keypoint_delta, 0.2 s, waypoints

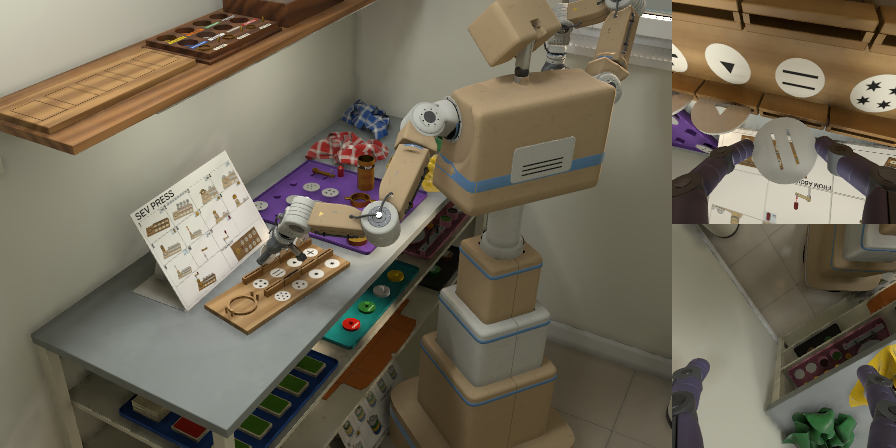R 701 1007 2355, 0 100 0, -92 0 -39, 126, tips 0 -74 146, 0 74 147. L -195 1213 1784, -35 77 53, -58 27 -77, 52, tips 0 35 146, 0 -34 146. Base. Camera 1285, 0 53 85, 100 0 0

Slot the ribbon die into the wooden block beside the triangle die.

R500500500500500500500500500 L498502503507496511490504488t500491498i500513497 B500500500
